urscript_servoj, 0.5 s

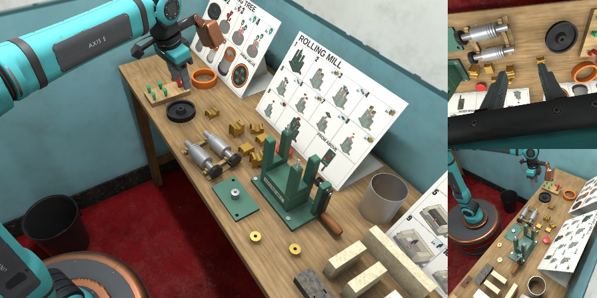R joints -14 -5 97 -3 79 15, 629 127 241, 16 -1 -99, 2 100 -1, 47. Camera 226 -553 800, 43 53 -73, 77 -64 0
servoj([-0.2390, -0.0825, 1.6849, -0.0494, 1.3844, 0.2623])
rq_move(146)

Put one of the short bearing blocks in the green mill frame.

servoj([-0.3040, -0.0510, 1.8972, -0.2317, 0.8414, 0.4679])
